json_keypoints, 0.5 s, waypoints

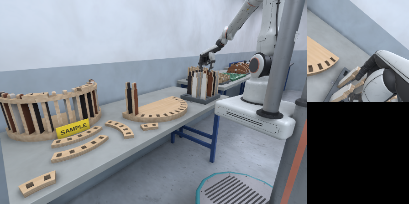R 554 -141 243, 1 0 -100, 97 25 1, 24, tips 21 35 177, 22 98 178, 9 61 105, -14 57 94, -30 55 84. Base. Camera -341 849 402, 83 -47 -31, -50 -87 -2
{"arm": {"points": [552.7, -141.2, 363.3, 533.3, -146.6, 242.9, 575.6, -135.4, 243.6], "thumb": [21.0, 34.9, 176.6], "index": [21.7, 98.4, 178.1], "middle": [8.5, 61.4, 105.4], "ring": [-13.9, 56.9, 93.8], "little": [-30.5, 55.3, 84.2]}, "base": [0.0, 0.0, 0.000]}

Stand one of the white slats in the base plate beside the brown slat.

{"arm": {"points": [554.4, -142.2, 323.3, 540.4, -146.1, 203.0, 572.1, -137.8, 203.5], "thumb": [21.8, 39.8, 176.6], "index": [21.4, 94.1, 178.2], "middle": [8.6, 61.4, 105.5], "ring": [-13.9, 57.3, 93.7], "little": [-30.2, 55.3, 84.3]}, "base": [-0.4, -0.8, 0.000]}
